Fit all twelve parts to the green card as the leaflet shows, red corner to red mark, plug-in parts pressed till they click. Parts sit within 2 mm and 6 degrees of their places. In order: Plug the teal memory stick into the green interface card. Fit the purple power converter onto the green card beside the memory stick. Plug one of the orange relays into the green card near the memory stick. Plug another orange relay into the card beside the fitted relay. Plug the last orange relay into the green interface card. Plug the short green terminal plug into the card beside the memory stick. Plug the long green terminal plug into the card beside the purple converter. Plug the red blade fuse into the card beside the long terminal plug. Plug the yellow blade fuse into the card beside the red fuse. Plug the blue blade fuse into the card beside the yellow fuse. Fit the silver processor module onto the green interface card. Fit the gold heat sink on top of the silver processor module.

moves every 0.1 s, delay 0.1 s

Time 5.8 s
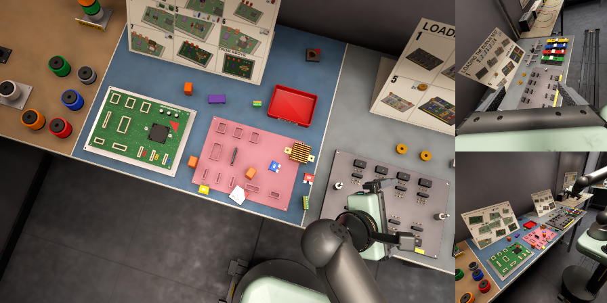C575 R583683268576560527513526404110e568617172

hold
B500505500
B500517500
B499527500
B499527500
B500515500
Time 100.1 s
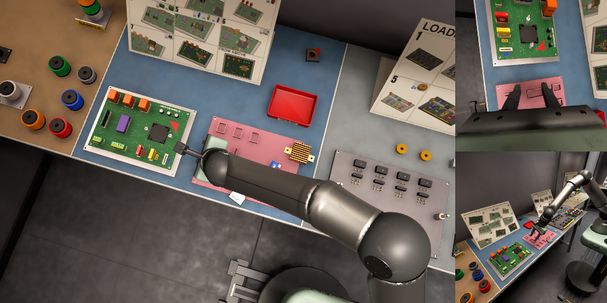C575 R486745313480590538532469590043e561641251

R539502497491506478500
R539502496490507479500
R540501495488507480500
R539501494487507482500
R538501495486507483500
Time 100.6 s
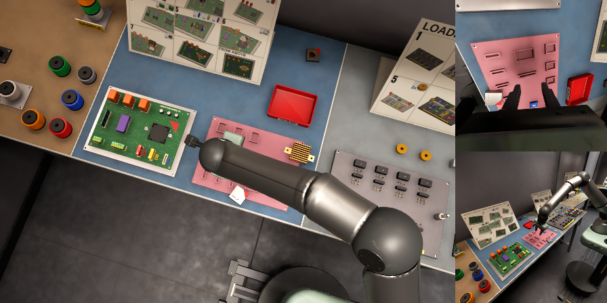C575 R508745311522595521531472591043e560645254

R538501495485507484500
R537503494484508486500
R535506494484508487500
R526510495483507489500
R516512496484506492500
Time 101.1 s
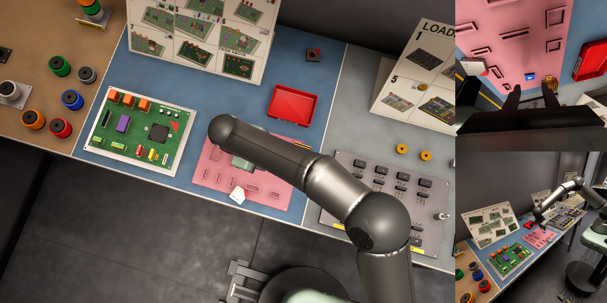C575 R529746308549586490538489592043e560653261

R507508497490503495500
hold
R500500499
hold
R500501501
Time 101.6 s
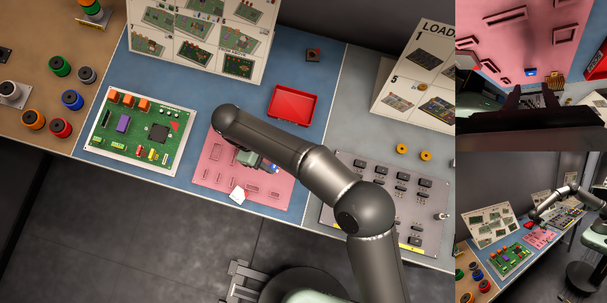C575 R533750306555579474542500591043e559661266

R500508501500501500500
R501517501500502500500
R501519500
R500517500
R499513500
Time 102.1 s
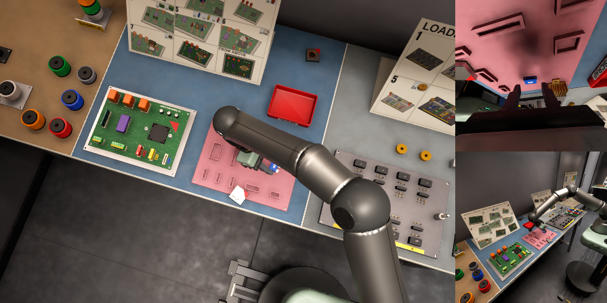C575 R533756307555579473544500590043e558664268

R500508500
R500504500
hold
hold
R500500500500500500460
R500500500500500500460
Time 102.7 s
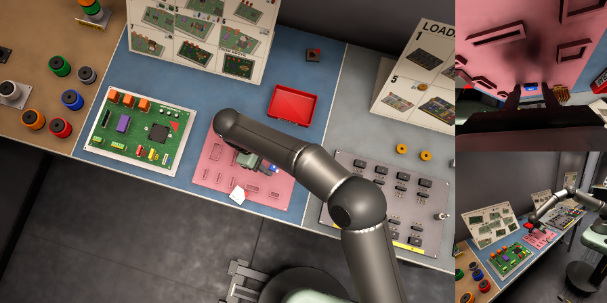C575 R533759307555579473544500590043e558667269

R500500500500500500460
R500500500500500500490
R500499500500500500490
R500494500500500500490
R500486500
R500478500e500487493
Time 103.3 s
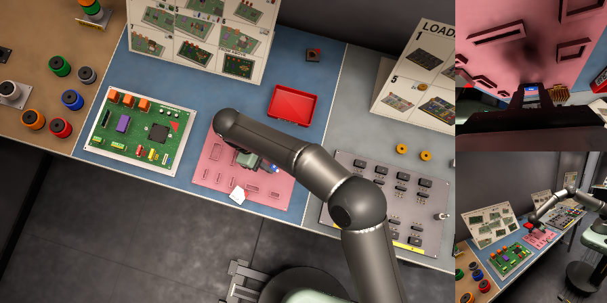C575 R533758307555579473544500590028e558666269

R500475500
R500484500
hold
hold
hold
